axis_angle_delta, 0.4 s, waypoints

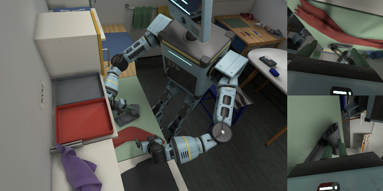R 409 -100 39, -73 46 -50, -47 19 86, 19. L 502 135 79, -36 -66 -67, 88 -48 0, 110. Base. Camera 910 406 1012, -51 -42 -75, -72 69 10

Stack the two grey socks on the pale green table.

right position: 0.0 -0.1 0.1; rotation: 0.17 -0.11 -0.98 0.5; gripper: 3.0
left position: 0.0 0.0 0.0
